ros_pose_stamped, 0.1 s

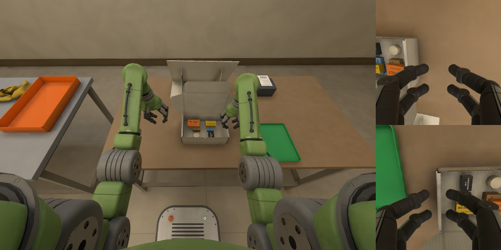R 527 -216 136, 0 0 -100, 1 100 0, 24, tips 19 -21 145, 18 20 145, -18 20 145, -18 -19 145. L 538 141 169, 0 -17 -98, 0 98 -17, 30, tips 19 23 147, 18 -23 147, -18 -23 146, -18 23 146. Base. Head 0 55. Camera 106 0 733, 57 0 -82, 0 -100 0
right_pose: {position: {x: 0.5269, y: -0.2162, z: 0.1356}, orientation: {x: 0.003, y: 1.000, z: 0.000, w: 0.002}}
right_gripper: {position: 0.0242}
right_thumb: {thumb_x: 0.0186, thumb_y: -0.0206, thumb_z: 0.1454}
right_index: {index_x: 0.0184, index_y: 0.0196, index_z: 0.1450}
right_middle: {middle_x: -0.0184, middle_y: 0.0197, middle_z: 0.1447}
right_ring: {ring_x: -0.0184, ring_y: -0.0191, ring_z: 0.1450}
left_pose: {position: {x: 0.5378, y: 0.1408, z: 0.1694}, orientation: {x: -0.001, y: 0.996, z: -0.087, w: 0.001}}
left_gripper: {position: 0.0300}
left_thumb: {thumb_x: 0.0185, thumb_y: 0.0230, thumb_z: 0.1467}
left_index: {index_x: 0.0184, index_y: -0.0230, index_z: 0.1466}
left_middle: {middle_x: -0.0184, middle_y: -0.0230, middle_z: 0.1465}
left_ring: {ring_x: -0.0184, ring_y: 0.0231, ring_z: 0.1463}
base: {forward: 0.0000, left: 0.0000, turn_left: 0.000}
head: {pan: 0.000, tilt: 0.961}

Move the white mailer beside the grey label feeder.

right_pose: {position: {x: 0.5263, y: -0.2163, z: 0.1355}, orientation: {x: 0.003, y: 1.000, z: 0.000, w: 0.001}}
right_gripper: {position: 0.0237}
right_thumb: {thumb_x: 0.0186, thumb_y: -0.0226, thumb_z: 0.1464}
right_index: {index_x: 0.0184, index_y: 0.0226, index_z: 0.1470}
right_middle: {middle_x: -0.0184, middle_y: 0.0226, middle_z: 0.1467}
right_ring: {ring_x: -0.0184, ring_y: -0.0231, ring_z: 0.1470}
left_pose: {position: {x: 0.5349, y: 0.1068, z: 0.1596}, orientation: {x: -0.001, y: 0.998, z: -0.057, w: 0.001}}
left_gripper: {position: 0.0302}
left_index: {index_x: 0.0184, index_y: -0.0235, index_z: 0.1464}
left_middle: {middle_x: -0.0184, middle_y: -0.0238, middle_z: 0.1462}
left_ring: {ring_x: -0.0184, ring_y: 0.0235, ring_z: 0.1462}
base: {forward: 0.0000, left: -0.0001, turn_left: 0.000}
head: {pan: 0.001, tilt: 0.961}
